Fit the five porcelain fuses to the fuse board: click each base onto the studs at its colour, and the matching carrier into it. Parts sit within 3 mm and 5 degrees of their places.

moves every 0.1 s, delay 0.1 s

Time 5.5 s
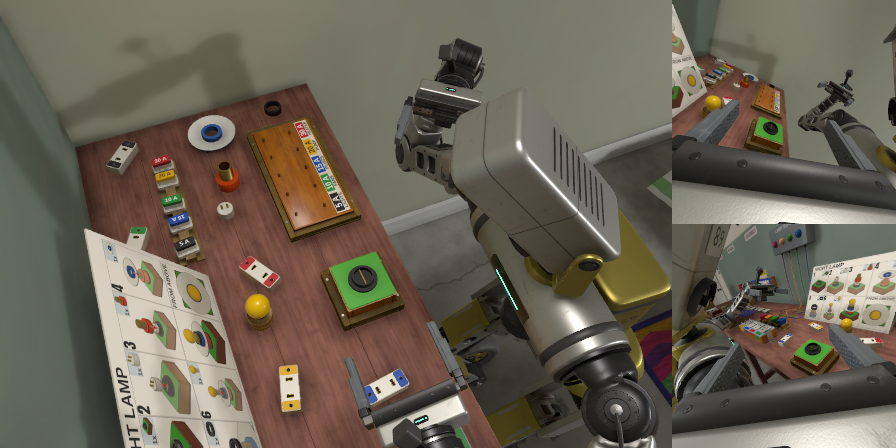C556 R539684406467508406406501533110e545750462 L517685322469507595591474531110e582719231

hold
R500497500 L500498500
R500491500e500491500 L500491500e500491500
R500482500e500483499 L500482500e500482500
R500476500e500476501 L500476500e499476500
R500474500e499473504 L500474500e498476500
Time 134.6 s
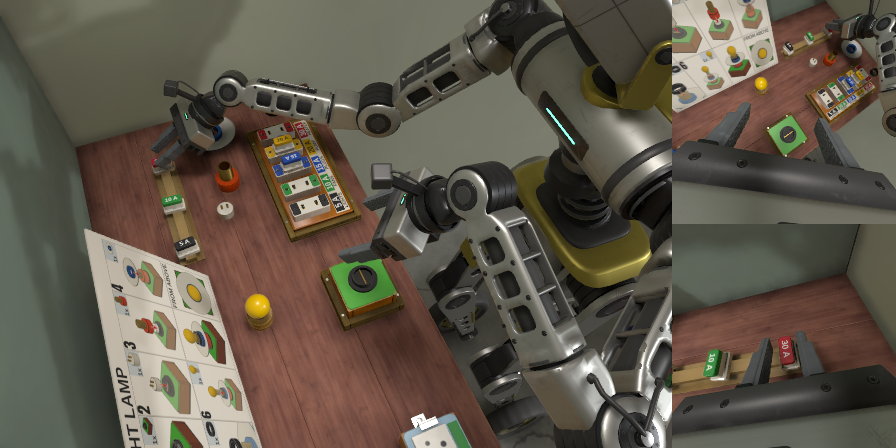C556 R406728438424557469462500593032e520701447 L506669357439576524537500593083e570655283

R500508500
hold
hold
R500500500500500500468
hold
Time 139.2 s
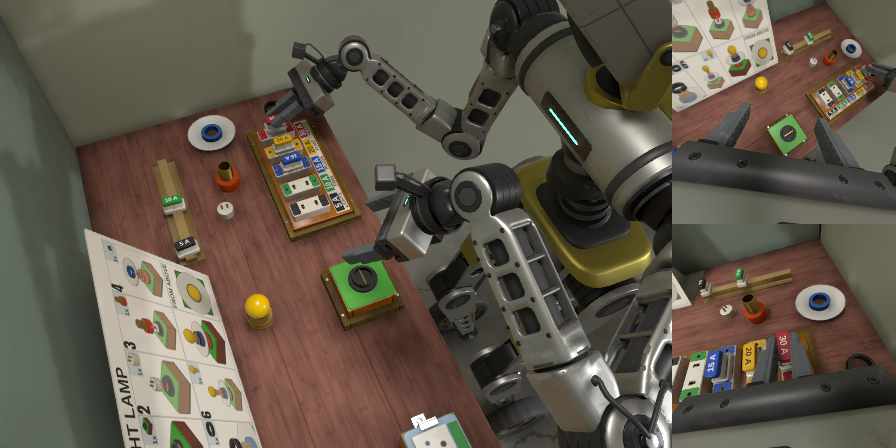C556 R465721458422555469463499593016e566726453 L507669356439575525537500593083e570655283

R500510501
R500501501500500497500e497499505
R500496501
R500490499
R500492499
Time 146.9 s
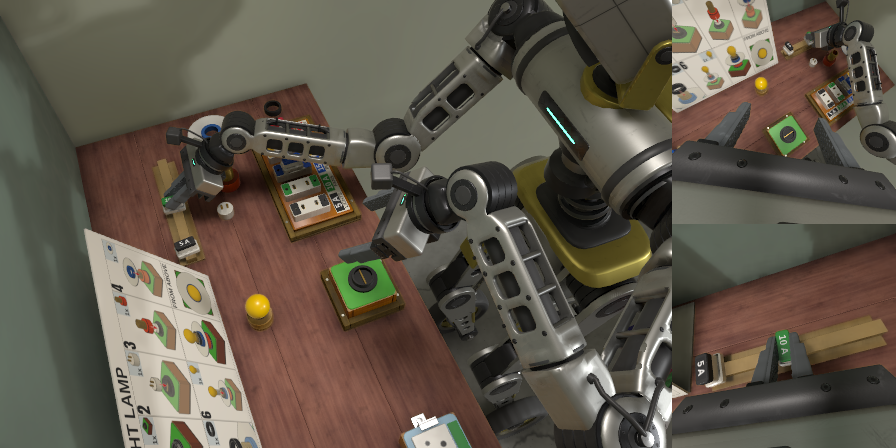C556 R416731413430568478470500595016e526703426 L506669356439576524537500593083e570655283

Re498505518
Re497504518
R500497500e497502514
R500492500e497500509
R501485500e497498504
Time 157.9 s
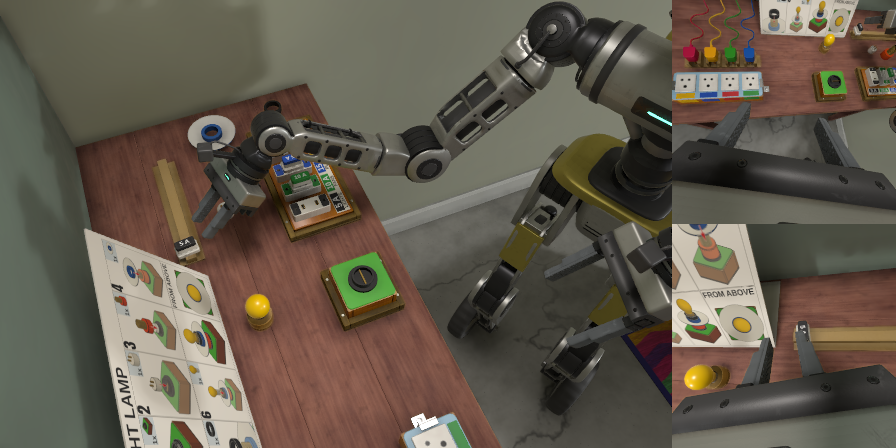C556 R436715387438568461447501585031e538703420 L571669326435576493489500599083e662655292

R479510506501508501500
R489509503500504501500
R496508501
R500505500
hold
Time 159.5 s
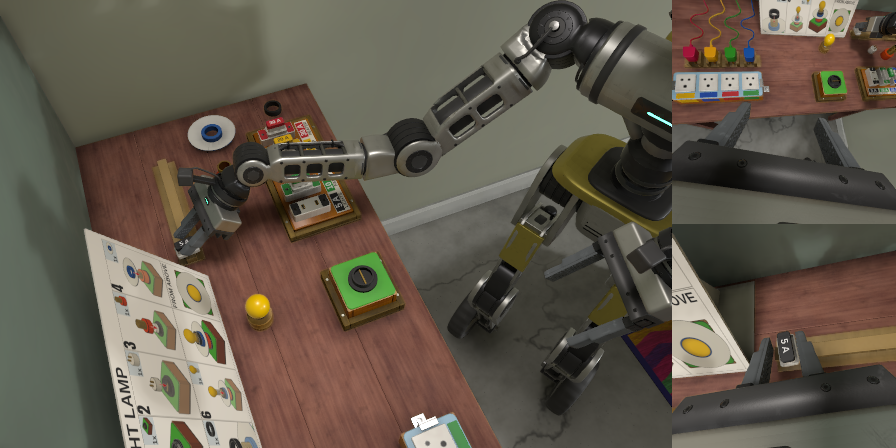C556 R426730387434568467455500590031e533696419 L571669326435576493489500599083e662655292

hold
R500500500500500500470
hold
hold
hold
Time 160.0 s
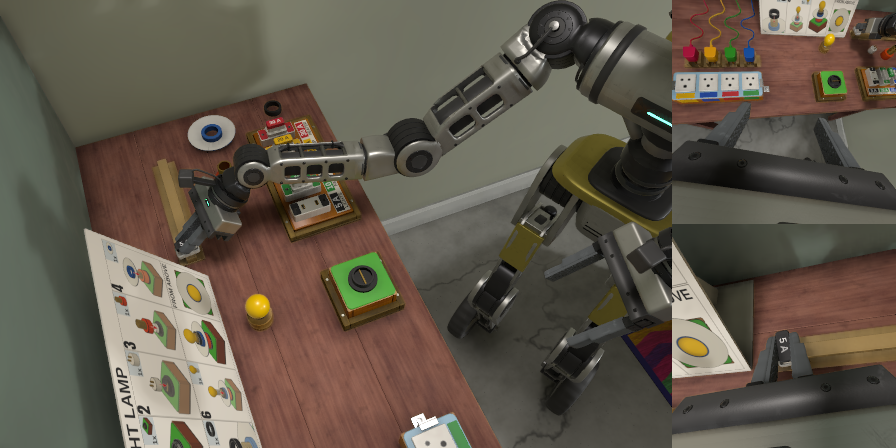C556 R426731387434568467455500590016e533696419 L571669326435576493489500599083e662655292

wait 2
R500495500
R500490500
R500482500
R503477501
R512477504e509507493
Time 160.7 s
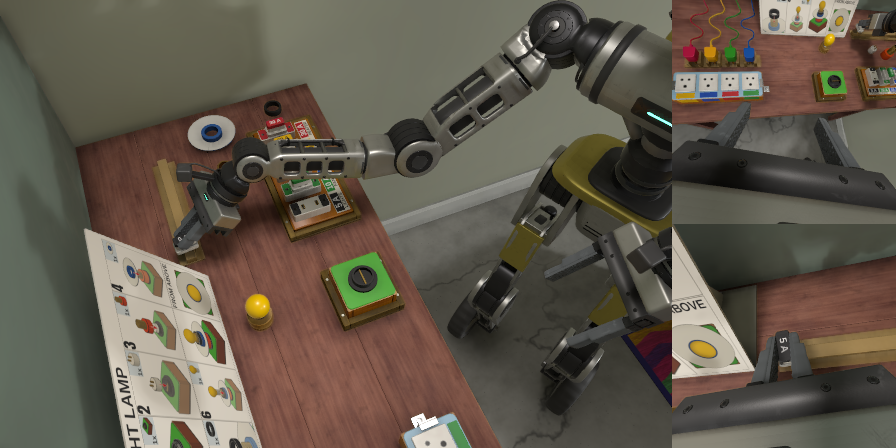C556 R426725387434568467455500590016e533696418 L571669326435576493489500599083e662655292

R522481508e518515489
R533487512500501500500e527521484
R542492516500502500500e533526487
R546497518500502499500e535529499
R547499519500502499500e534528506
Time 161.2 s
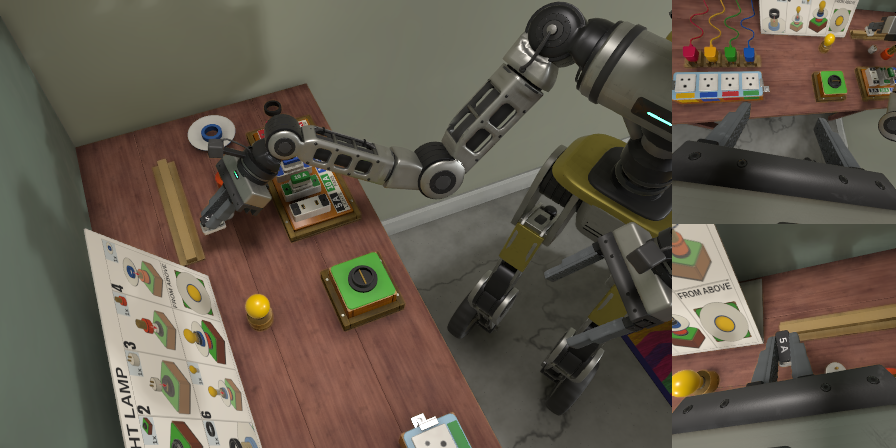C556 R443717394434568468457500590016e544705413 L571669326435576493489500599083e662655292

R547499518500502500500e535524505
R548498517500502500500e536521503
R548499517500502499500e535518503
R546499518500502499500e535515504
R542500516e533512504
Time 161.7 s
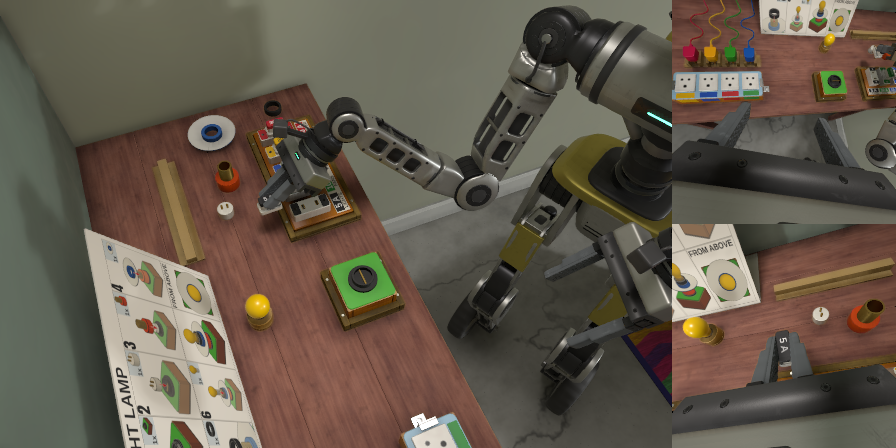C556 R468716404433568471461500592016e563718415 L571669326435576493489500599083e662655292

R537501514501501500500e530509504
R529502511e524507503
R520504507500501500500e518505503
R510506503e512503502
R503507501
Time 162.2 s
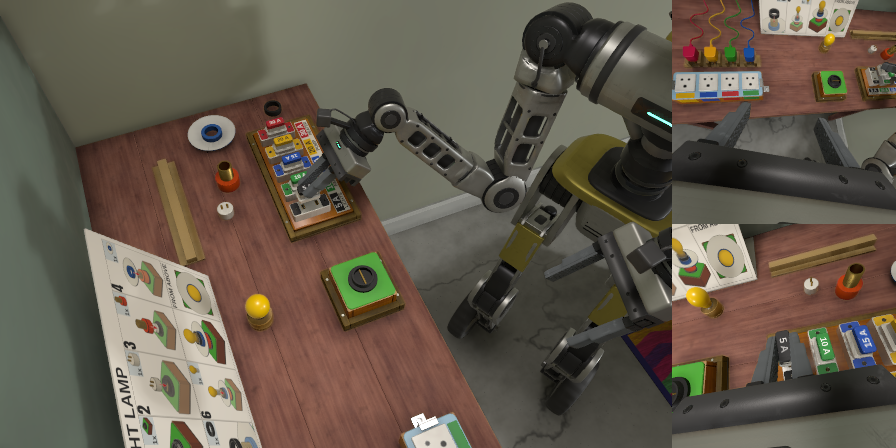C556 R484717410432568473463500593016e578722417 L571669326435576493489500599083e662655292

hold
hold
hold
Re498502507
R499500500e497505520
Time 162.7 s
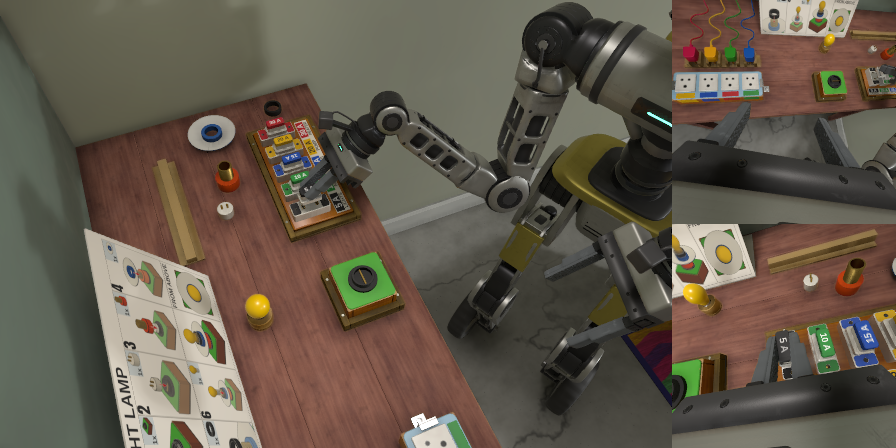C556 R484718410432568473463500593016e580723418 L571669326435576493489500599083e662655292

Re496506530
Re495505533
R501501500e496504530
R501504500e501502514
R500508500e506501499
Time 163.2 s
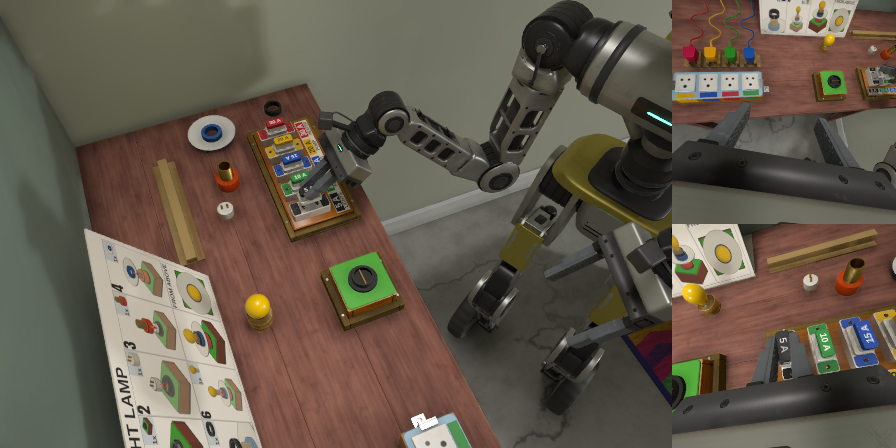C556 R484719410432568473463500593016e578726432 L571669326435576493489500599083e662655292

R500511500e508500496
R500511500e507501500
R500511500e506501501
R500513500501500499500e505501501
R500514500501500498500e504500501
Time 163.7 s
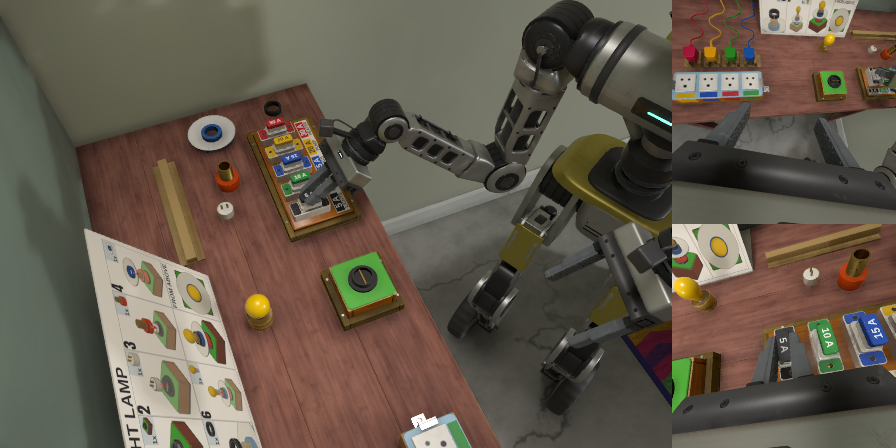C556 R484723410431567473463500593016e581726432 L571669326435576493489500599083e662655292

R500514500e503500501
R500513500
R500513500501500497500
hold
hold
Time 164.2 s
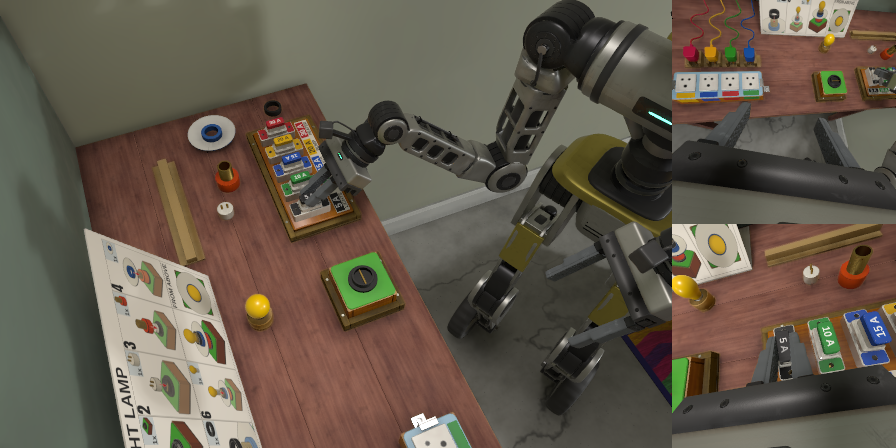C556 R484724410432568473463500593016e582726432 L571669326435576493489500599083e662655292

R500508500501500499500
R500504500500500500500
R500501500
R500499500
R500498500
hold
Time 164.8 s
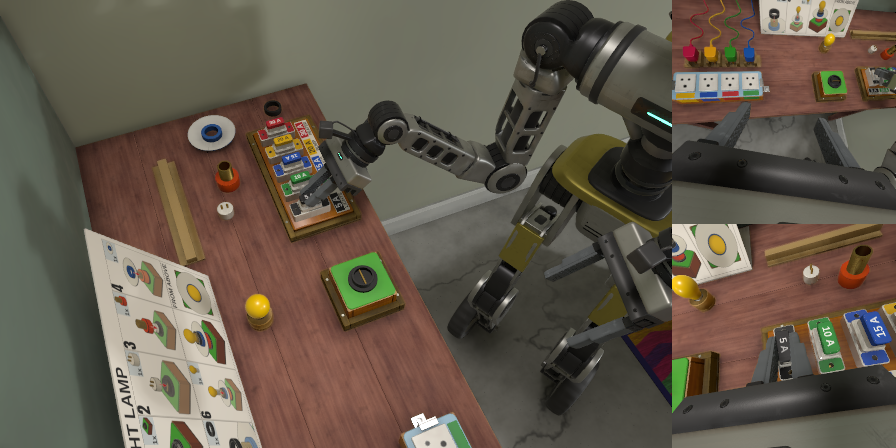C556 R484724410432568473463500593016e582726431 L571669326435576493489500599083e662655292

hold
R500499500
R500501500500500500510
R500501500500500500509
hold
hold
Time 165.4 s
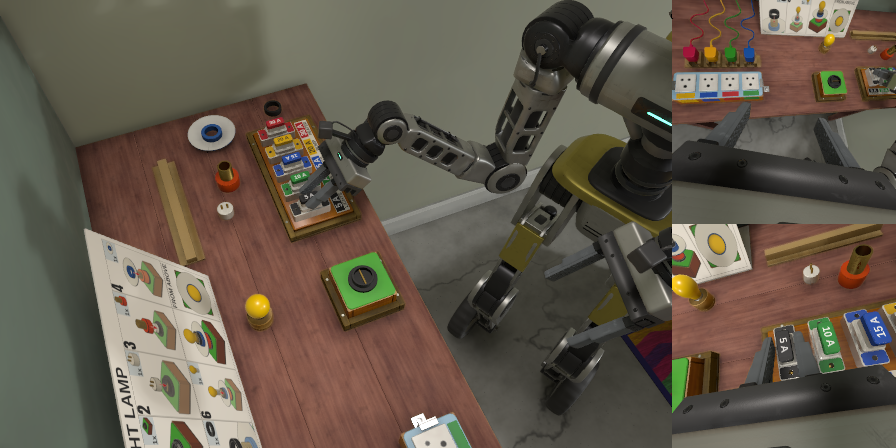C556 R484724410432568473463500593025e582726431 L571669326435576493489500599083e662655292

hold
hold
R500495500
R500488500
R500477500e489496487
R502468501500500500523e485493472
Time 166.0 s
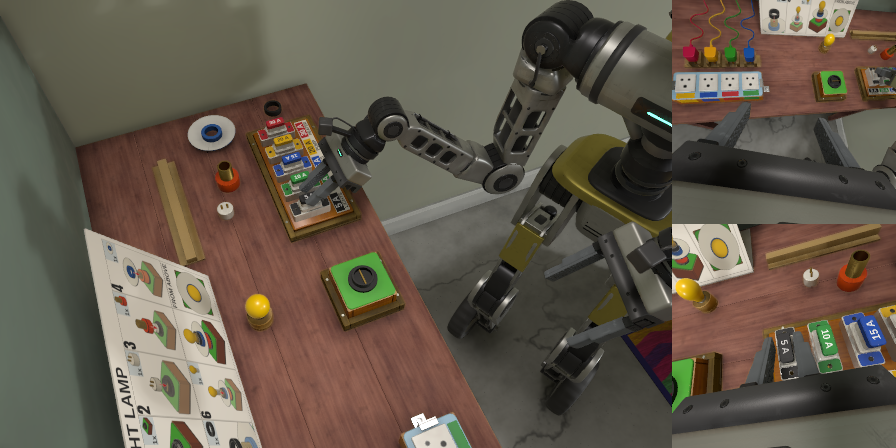C556 R484721410432568473463500593025e581726431 L571669326435576493489500599083e662655292

R510461503e485489462
R518459506500500500538e485487461
R522464508e487489474
R522473509500500500509e490492484
R516482507e493494491
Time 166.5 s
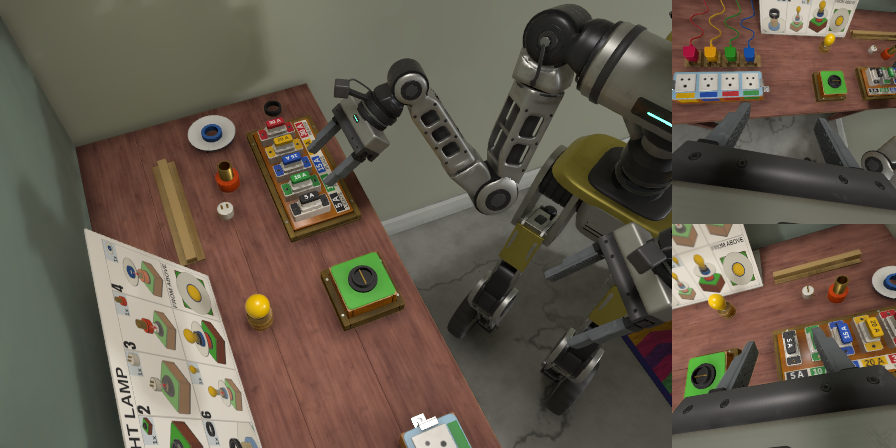C556 R492701413432568472463500593080e573720414 L571669326435576493489500599083e662655292

R510490504
R505495502
hold
hold
hold
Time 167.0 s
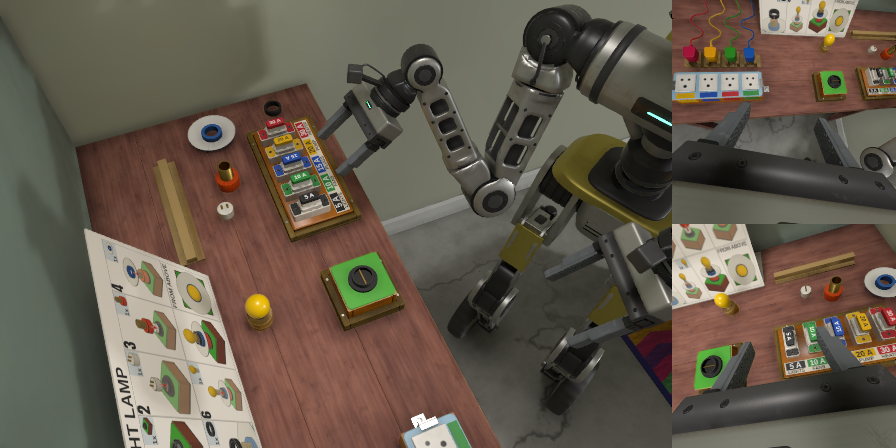C556 R496697415432568472463500593081e571719412 L571669326435576493489500599083e662655292

hold
hold
hold
hold
hold
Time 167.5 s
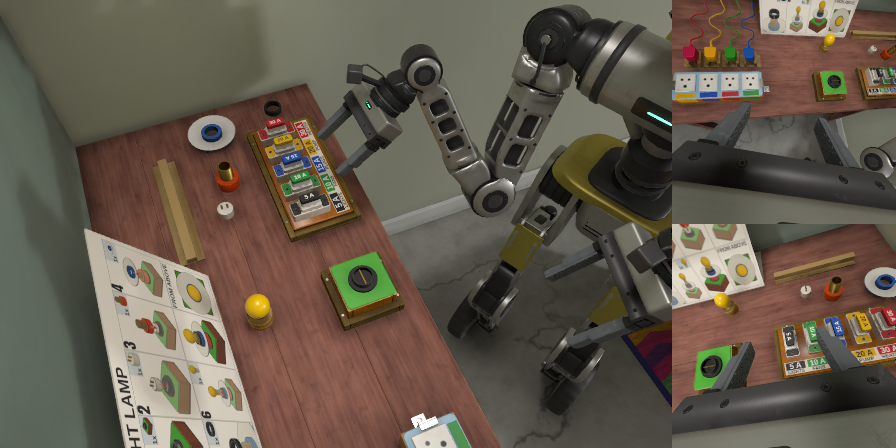C556 R496697415432568472463500593081e571719412 L571669326435576493489500599083e662655292

hold
hold
hold
hold
hold
